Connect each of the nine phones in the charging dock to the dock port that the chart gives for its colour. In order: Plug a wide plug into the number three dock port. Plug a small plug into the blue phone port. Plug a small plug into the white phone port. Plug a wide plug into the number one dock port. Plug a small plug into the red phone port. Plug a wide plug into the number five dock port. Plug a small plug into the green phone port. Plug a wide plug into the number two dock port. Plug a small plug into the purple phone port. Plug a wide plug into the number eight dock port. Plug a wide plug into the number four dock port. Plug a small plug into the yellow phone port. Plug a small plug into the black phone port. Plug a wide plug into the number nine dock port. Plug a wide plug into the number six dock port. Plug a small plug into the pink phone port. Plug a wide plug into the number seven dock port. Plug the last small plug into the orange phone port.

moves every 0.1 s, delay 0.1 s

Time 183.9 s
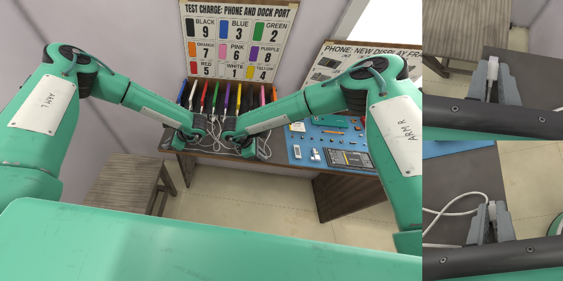C553 R557655344570571490486500401011e585553327 L449655360430571510514500599015e417556344

R499495498 L501494498500501499500
R497489497500497504500 L504486495500504499500
R496482496498492510500 L507476492500507500500
R496479495495487517500 L514468488500512501500
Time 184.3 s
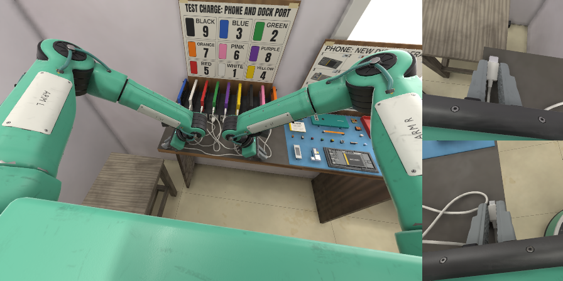C553 R557652343567574492490498401011e587551326 L450651358431571512518500598015e416554343

R497479494494483525500 L521464485500518501500
R497480494495481530500 L532468485500522500500
R496479494497482532500 L544476486500523500500
R497480496500484531500 L553484488500523501500
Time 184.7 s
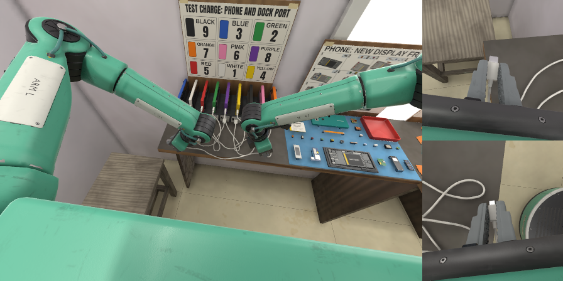C553 R555643341535594499518492402011e607542319 L461638353437571531545500590015e420544344

R500483500503486531500 L559488490500524500500e550491503
R503487505508488529500e554510455 L561490490500524500500
R506490510514489527500 L561491490500523500500
R507492515519489525500 L560491493500523499500
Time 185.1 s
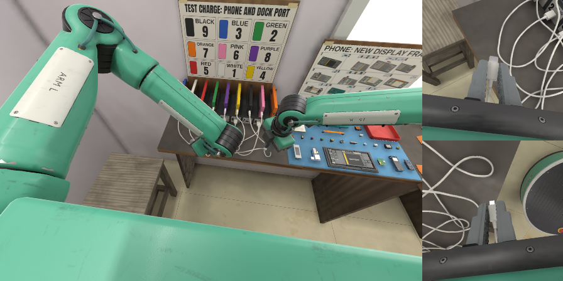C553 R554636342490599510537513408011e633543300 L487633349452571552574501568015e439539345

R509495517523489523500 L558492499500524499500
R509495518527489520500 L552492511500524500500
R509495518531489518500 L545493526500524500500
R508495518532489517500 L539493540500524499500
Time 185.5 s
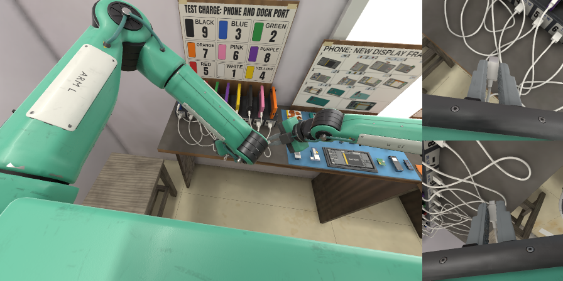C553 R558634350455580538540557428011e649553279 L511630351473571565593501537015e455537344

R508495517532490516500 L535493548500524499500
R509495517530492515500 L533495551500523499500
R509495517527494513500 L531497550500522499500
R508494517523497512500 L525504543500519499500
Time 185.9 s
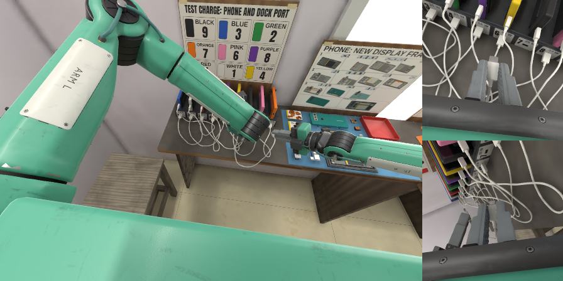C553 R562632358433543560530590468011e655562267 L528628372497571570600501503015e455533343

R507493517519501512500 L517515532500513499500
R507493517515506512500 L509525521500507499500
R508494517511510512500 L503534512500503500500
R508495515508511511500 L501536507
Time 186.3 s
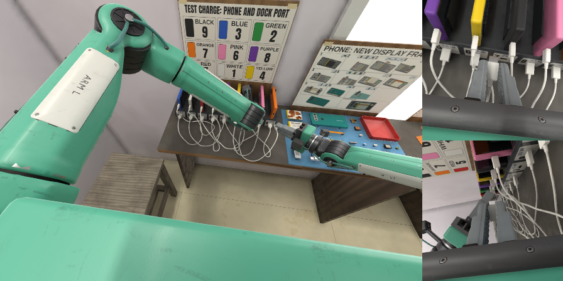C553 R566630366430514571512599493011e654571266 L535636384510572569599501486015e455539344

R506496511506510509500 L504532505
R503496507504507506500 L508525503
R501497503502504502500 L512517500
L512511499
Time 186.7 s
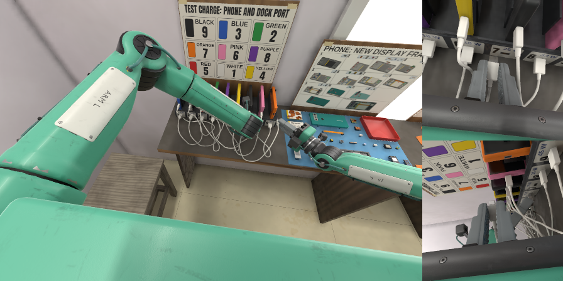C553 R569629371439500579500600500011e653580265 L538649387510572569599501485015e459550344

L509506499
L505502499
hold
hold
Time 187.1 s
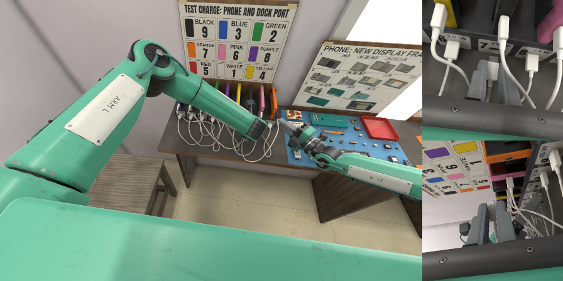C553 R569628371440500580501600500011e652581265 L542651387510572569599501485015e464554343

hold
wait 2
R497499499
hold
hold
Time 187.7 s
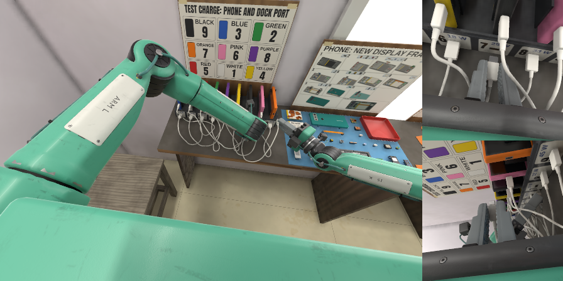C553 R568628371440500580501600500011e652581265 L542651387510572569599501485015e464554343

hold
L499499501
L499499503500500499500
L499499503
L499498504
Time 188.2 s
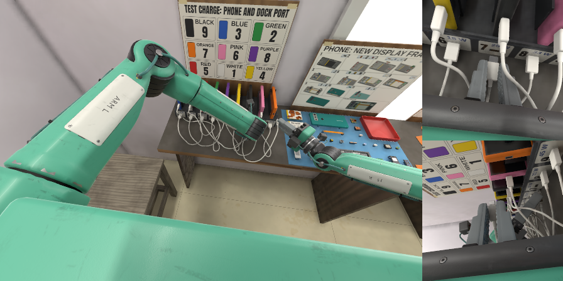C553 R568629371440500580501600500011e652581265 L542651387510571569599500485015e463554344

L499498504
L500499504
L500499504
L500499504
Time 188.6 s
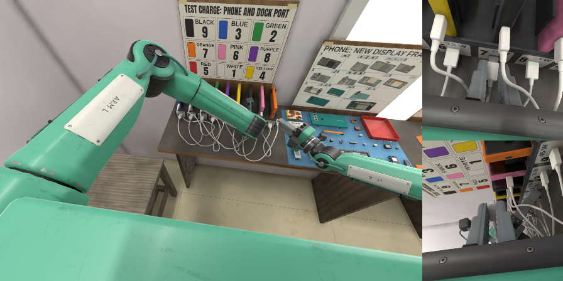C553 R568628371440500580501600500011e652581265 L542651389510572569599500485015e463554344

L499499505
L499498506
L498498509
L498498510
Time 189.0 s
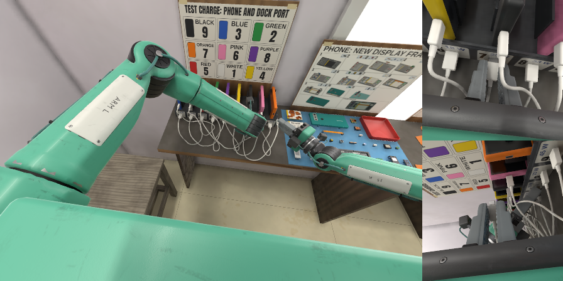C553 R568628371440500580501600500011e652581265 L543651391510572569599500485015e464555344

L498498511
L498498511
L497498512
L497497514
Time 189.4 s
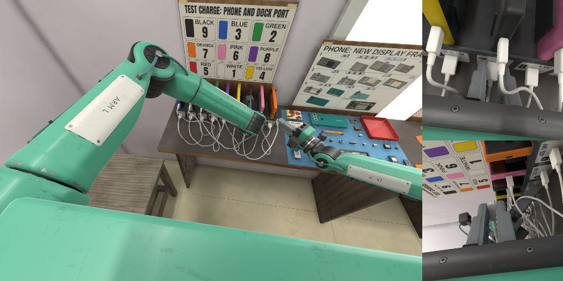C553 R568628371440500580501600500011e652581266 L543651392510573568599500485015e463555344

L497497517
L497497519
L499500501500500500500
hold
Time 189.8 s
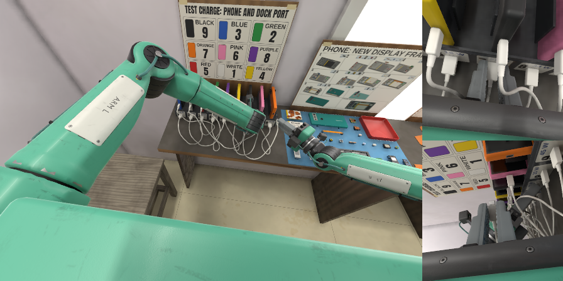C553 R568628372440500580501600500011e652581266 L543651393511574566599500485015e463555345

hold
hold
hold
hold
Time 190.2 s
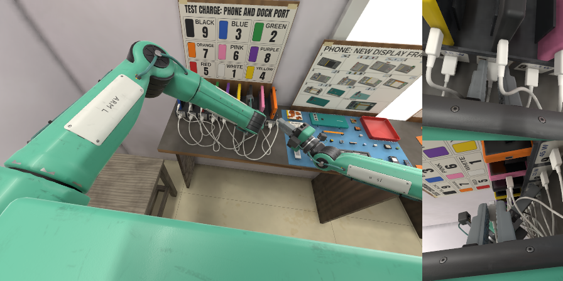C553 R568629371440500580501600500011e652581265 L543651392511574567599500485015e463555344

L499499499
hold
L499499499
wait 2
L499499499500500500525
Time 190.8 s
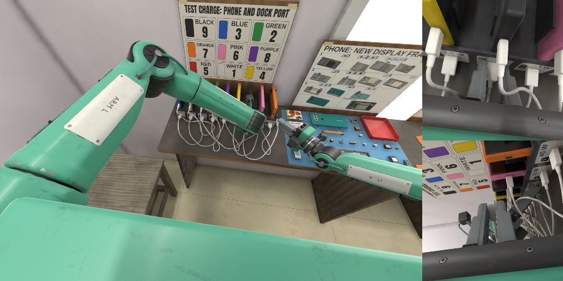C553 R568628371440500580501600500011e652581265 L543651392510574567599500485015e463555344

hold
L499499500
hold
R500500502 L499497497
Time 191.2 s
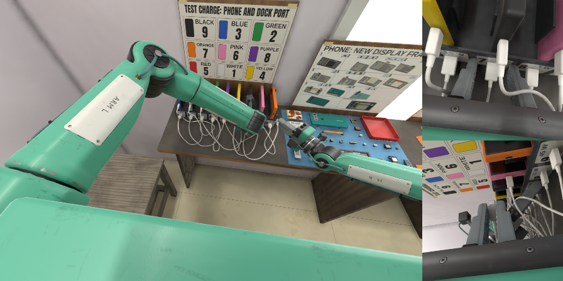C553 R568628371440500580501600500011e652581265 L543651392510574567599500485040e463555344

R503502507 L498493494
R505506513 L497484487
R506511520 L495473477
R503513522 L493463472499500500500
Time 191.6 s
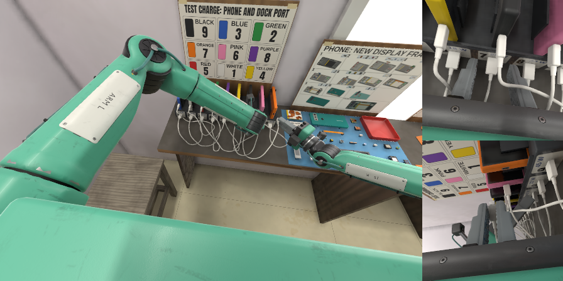C553 R570631375440500580500600500011e651581267 L542647388510574567599500485040e462552344

R499512518 L491458473496500501500
R497509512 L486458482491501502500
R497505505 L480462497484502503500
R497502501 L474467510478502504500
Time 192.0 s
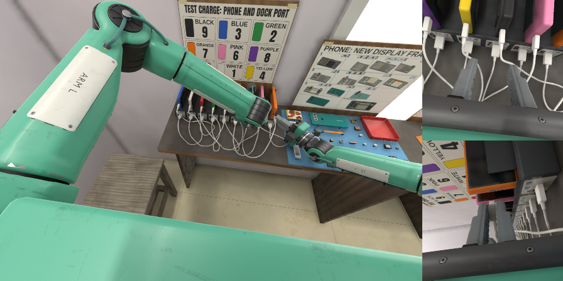C553 R570636383440500580500600500011e647584274 L537630379510580560599500484040e455537344

R498500500 L472470518474502505500
R499499500 L472471522473502505500
L471471523473502505500
L471472523473503505500
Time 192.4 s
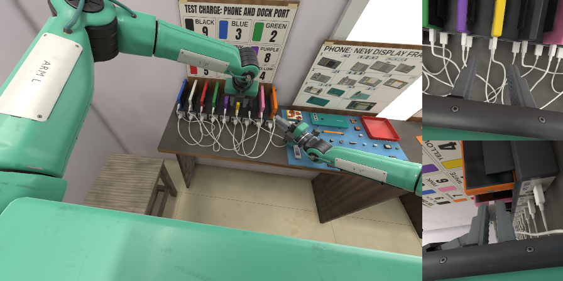C553 R570637383440500580501600500011e647585274 L526617387504597525598501481040e442531344

L473474521474503505500
L477478516478502504500
L484484510484502503500
L490490506491501502500
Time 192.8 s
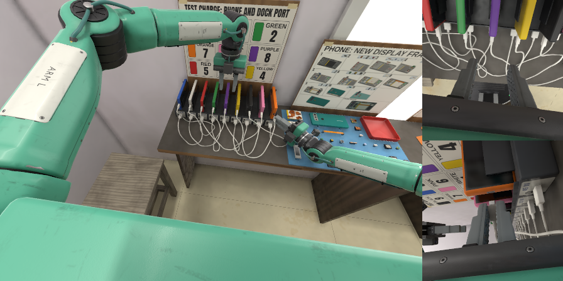C553 R570637383440500580501600500011e647585274 L515606396498599490597499478040e442537345

L495495502
hold
L498499499500500500500
hold
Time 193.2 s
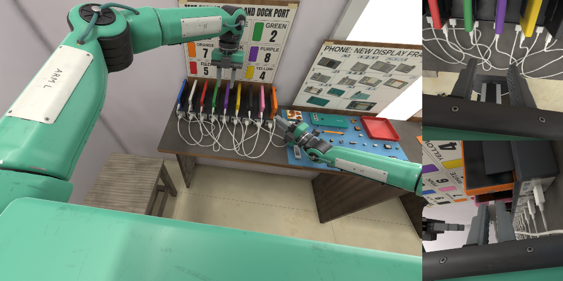C553 R570637383440500580501600500011e647585274 L514605397497599484597499477040e445538345

hold
hold
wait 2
R499498500
hold
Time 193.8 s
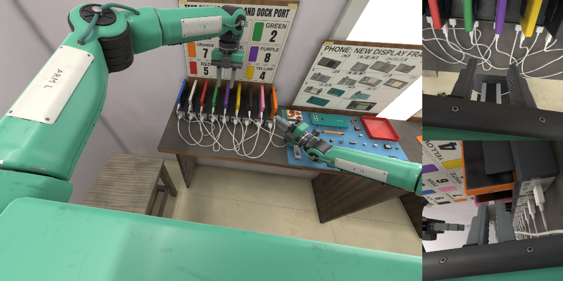C553 R570637383440500580501600500011e647585274 L514605397497599484597499477040e445538345

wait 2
R499499500
R499499502500500501500
R499499503
R499499504
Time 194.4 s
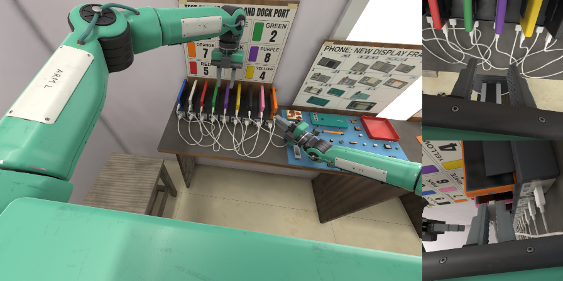C553 R570637384440500580500600500011e646585275 L514605397497599484597499477040e445538345

R499499503
R499499503
R500499503
R500499503
